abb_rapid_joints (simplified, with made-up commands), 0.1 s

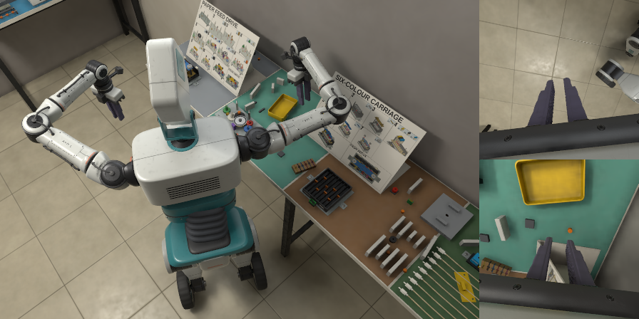R joints 104 83 -93 95 -90 112 -16, 352 -527 917, -18 -8 -98, 46 -89 -1, 27. L joints 116 49 -108 98 107 -90 2, 470 260 937, 0 0 -100, -69 -72 0, 19. Torso joints 273. Base. Camera -719 -53 2150, 56 -9 -82, -23 -97 -6
T_ROB_R: MoveAbsJ [104.4,82.9,-92.8,94.5,-90.1,112.3,-16.3], v10, fine, tool0;
T_ROB_R: g_MoveTo 26.6;
T_ROB_L: MoveAbsJ [116.1,49.0,-107.6,97.7,107.0,-90.4,2.3], v10, fine, tool0;
T_ROB_L: g_MoveTo 18.5;
Set_torso [273.3];
Set_base [0.0,0.0,0.0];

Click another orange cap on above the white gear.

T_ROB_R: MoveAbsJ [101.2,84.9,-94.0,91.7,-93.0,107.8,-21.1], v300, fine, tool0;
